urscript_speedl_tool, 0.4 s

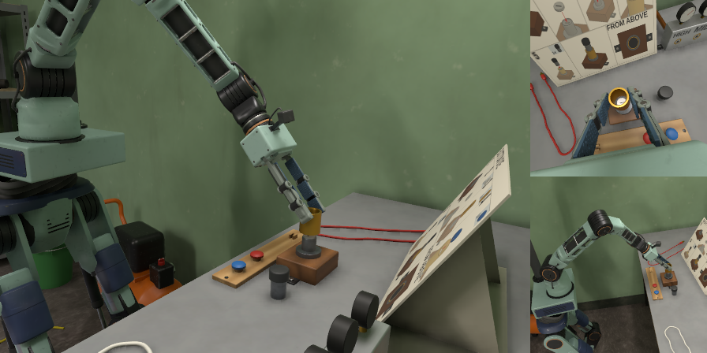R 95 258 751, 54 75 -38, -56 -1 -83, 41. Camera 389, 1 25 97, 100 -4 0

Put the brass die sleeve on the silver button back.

speedl(in_tool([-0.013, 0.000, 0.016, 0.00, 0.00, 0.00]), a=5)
rq_move(196)
